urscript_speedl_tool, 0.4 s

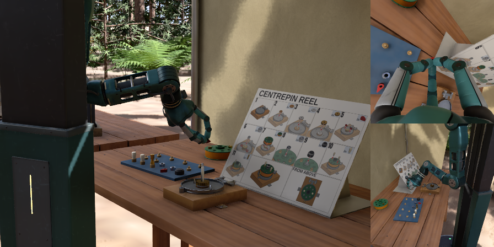R 58 360 1699, 64 73 23, 58 -26 -77, 0, tips 0 -6 150, 9 5 151, -8 4 151. Base. Camera 477, 0 18 98, 100 -1 0

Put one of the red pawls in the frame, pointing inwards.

speedl(in_tool([-0.023, 0.111, 0.028, -0.19, -0.09, -1.22]), a=5)
rq_move(255)
set_thumb([0.000, 0.000, 0.000])
set_index([0.000, 0.000, 0.000])
set_middle([0.000, 0.000, 0.000])
set_base([0.000, 0.000, 0.000])
